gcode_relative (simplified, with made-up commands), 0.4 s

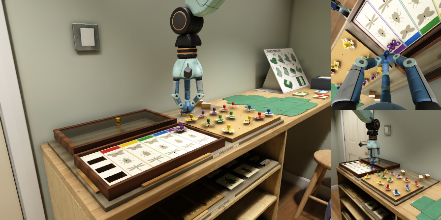R 447 61 111, 0 -1 -100, 97 26 -1, 5, tips 0 -10 146, 9 6 146, -9 5 146. Base. Camera -35 561 291, 74 -62 -27, -65 -76 -3

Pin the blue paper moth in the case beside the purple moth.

G91 G1 X6.2 Y68.1 Z-9.6 A0.0 B0.0 C0.0 S0.0
